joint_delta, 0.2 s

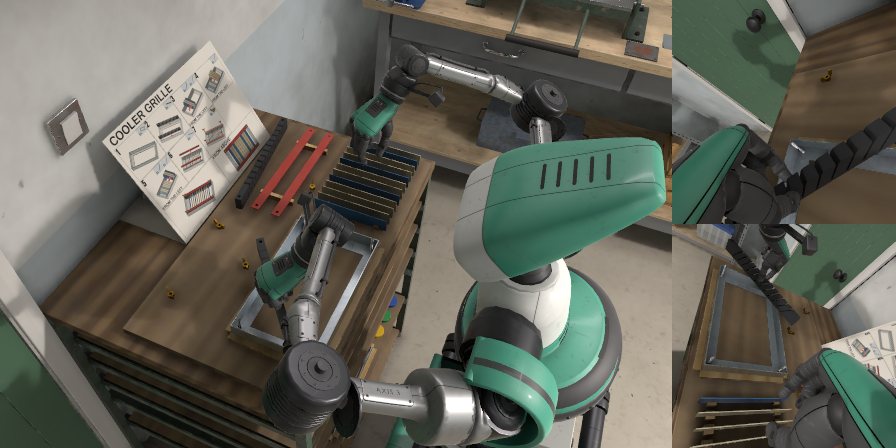R joints 111 81 -75 112 118 -80 -25, 433 -265 195, -1 0 -100, 49 87 0, 16, tips 15 26 124, 15 69 126, 6 44 74, -10 40 66, -21 39 60. L joints 130 33 -108 116 80 -98 120, 480 108 113, 0 0 -100, -74 -67 0, 4, tips 15 -33 124, 16 -58 125, 7 -45 63, -10 -43 56, -22 -42 51. Torso joints 202. Base. Camera 121 662 1080, 26 -60 -75, -91 -40 1

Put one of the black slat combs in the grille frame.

R499500499501499501500499t500500500i500500500m500500500r500500500l500500500 L506501516556496531466496t502481493i503518493r500499500l500500500 B500500500
